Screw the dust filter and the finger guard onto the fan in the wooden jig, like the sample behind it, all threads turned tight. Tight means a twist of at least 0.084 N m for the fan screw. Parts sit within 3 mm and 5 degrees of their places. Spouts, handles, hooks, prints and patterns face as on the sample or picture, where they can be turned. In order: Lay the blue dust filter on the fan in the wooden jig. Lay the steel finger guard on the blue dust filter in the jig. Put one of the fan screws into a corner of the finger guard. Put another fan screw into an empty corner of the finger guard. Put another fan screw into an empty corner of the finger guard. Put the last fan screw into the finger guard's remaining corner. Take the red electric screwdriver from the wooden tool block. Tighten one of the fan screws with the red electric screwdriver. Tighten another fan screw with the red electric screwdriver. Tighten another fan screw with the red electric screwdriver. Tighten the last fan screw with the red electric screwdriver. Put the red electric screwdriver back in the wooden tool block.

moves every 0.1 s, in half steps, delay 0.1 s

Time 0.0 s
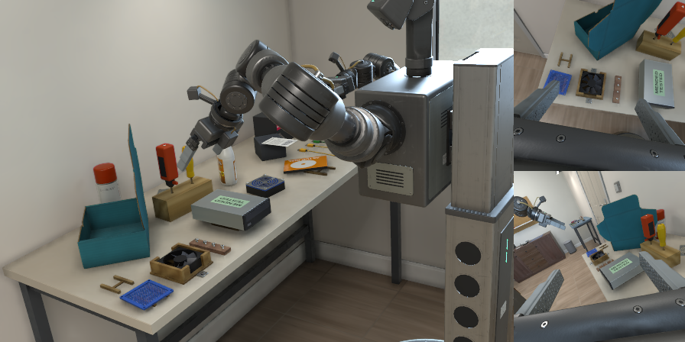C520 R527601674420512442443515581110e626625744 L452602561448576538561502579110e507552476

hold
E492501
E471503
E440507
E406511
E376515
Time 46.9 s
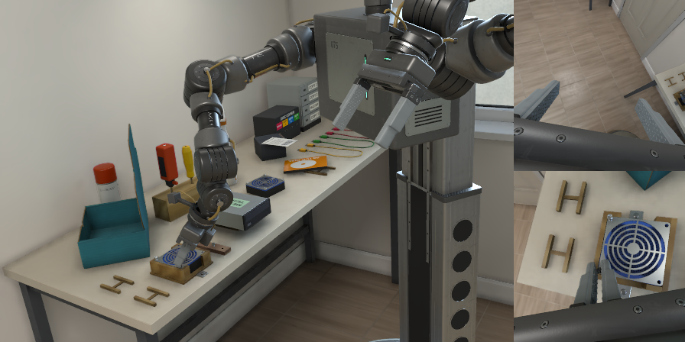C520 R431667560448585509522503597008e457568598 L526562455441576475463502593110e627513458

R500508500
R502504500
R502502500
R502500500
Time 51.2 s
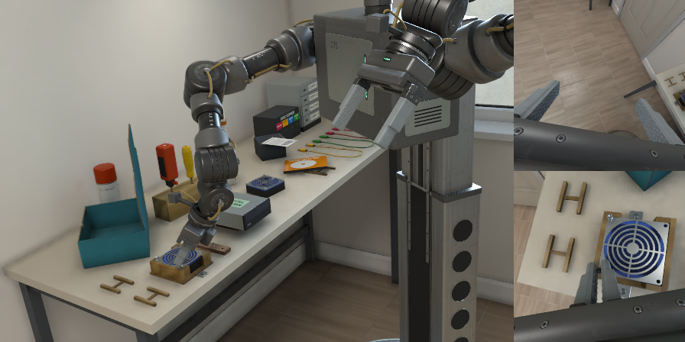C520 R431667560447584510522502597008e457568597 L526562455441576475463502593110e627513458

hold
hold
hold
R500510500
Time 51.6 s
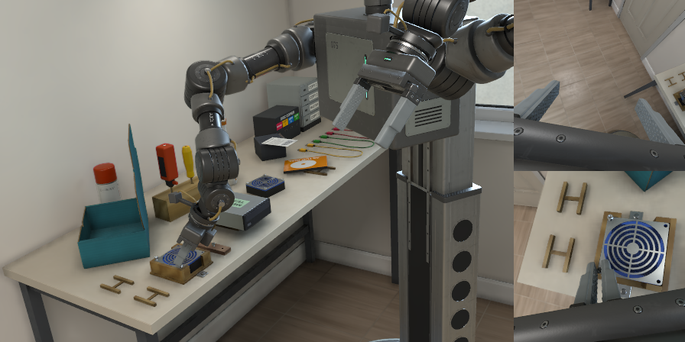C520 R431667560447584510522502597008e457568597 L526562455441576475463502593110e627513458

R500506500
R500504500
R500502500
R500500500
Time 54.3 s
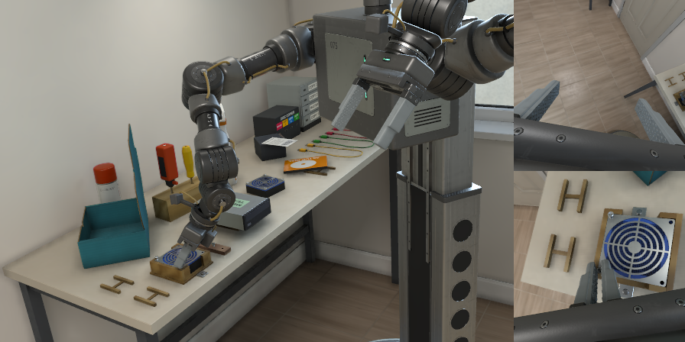C520 R431668560446584505522508597008e456569600 L526562455441576475463502593110e627513458

hold
hold
R500492502
R502478504e498478498
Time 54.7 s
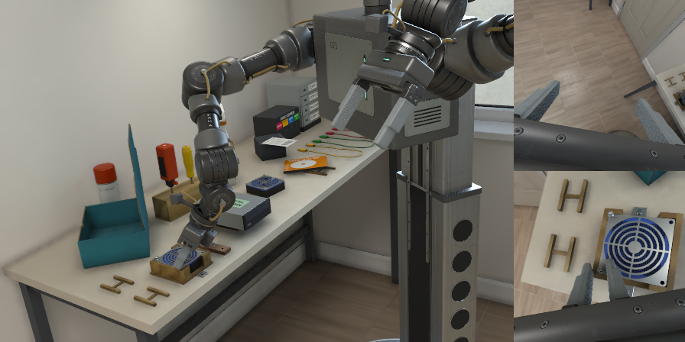C520 R431668560446584505522508597020e455569600 L526562455441576475463502593110e627513458

R507470516502500500500
R516474535
R528488562504500498500
R537502582506500498500
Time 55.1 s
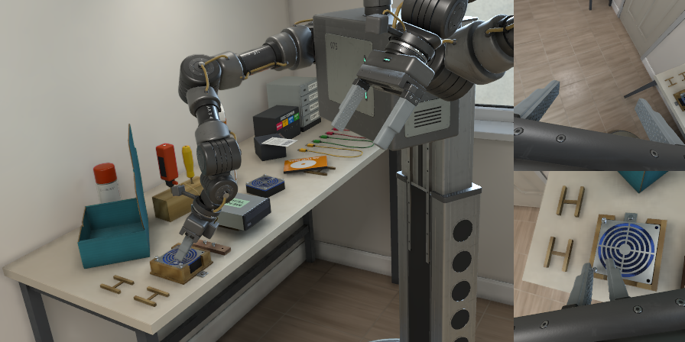C520 R434663565447584506522507597020e453564603 L526562455441576475463502593110e627513458

R544512597506500496500
R549516603506500498500e482504535
R546518597506500498500e491494517
R544522591508500497500e495498508
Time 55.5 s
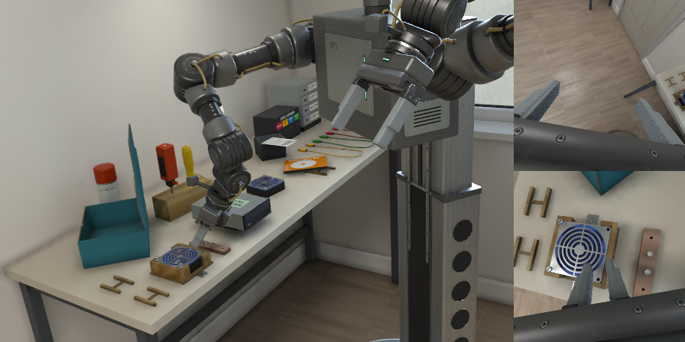C520 R442666584448585509522504598020e450564609 L526562455441576475463502593110e627512458

R535524576e497512510
R526526554504502498500e497520510
R514522531
R505512514
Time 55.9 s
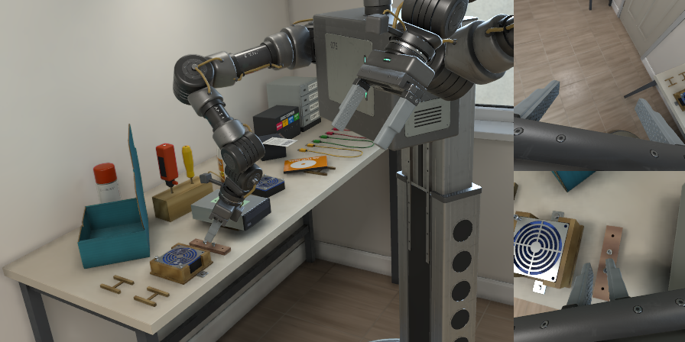C520 R448671595449585511522501597020e449567611 L526562455441576475463502593110e627513458

R502504504502500500500
hold
hold
R500506500
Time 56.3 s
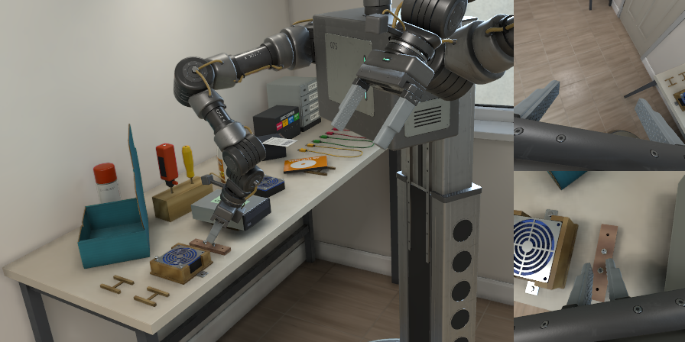C520 R448671596449585512522500597020e449567611 L526562455441576475463502593110e627513458

R500514500
R500518500
R500516500
R500510500
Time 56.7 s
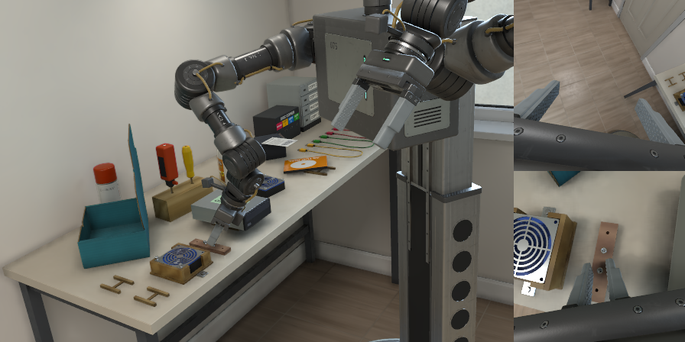C520 R448674596449585512522500597020e450570611 L526562455441576475463502593110e627513458

hold
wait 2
R500500500500500498480
hold
hold
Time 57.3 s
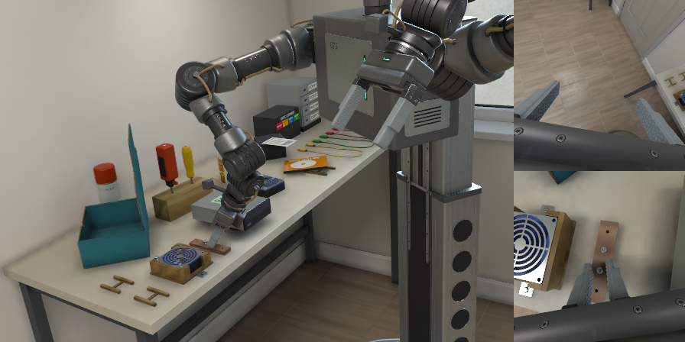C520 R448674596450586512522500597015e450570611 L526562455441576475463502593110e627513458

hold
hold
hold
R500490500
R500470498
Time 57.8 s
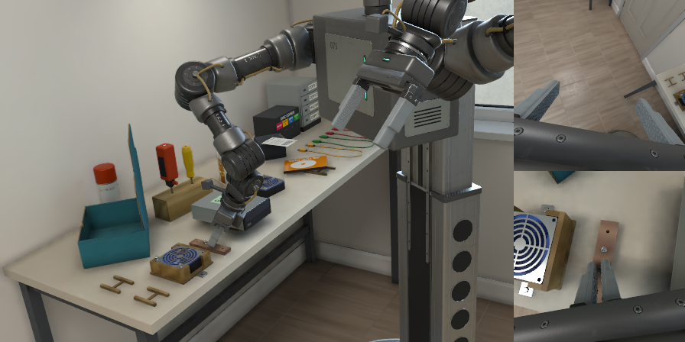C520 R448674596450586512522500597008e449570611 L526562455441576475463502593110e627513458

R495456480
R487452453
R481458431
R477466419
